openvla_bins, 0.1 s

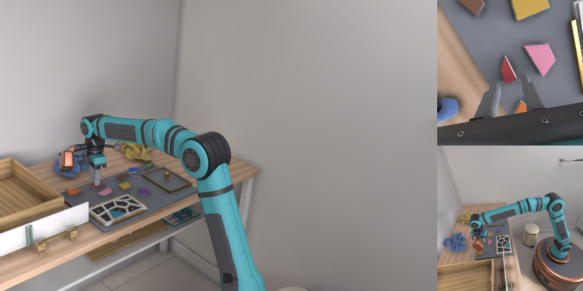R -477 132 1731, -11 91 40, 59 39 -71, 33. Base. Camera 916, 11 -91 -40

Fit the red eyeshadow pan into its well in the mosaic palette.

127 132 129 128 126 127 77 128 128 128
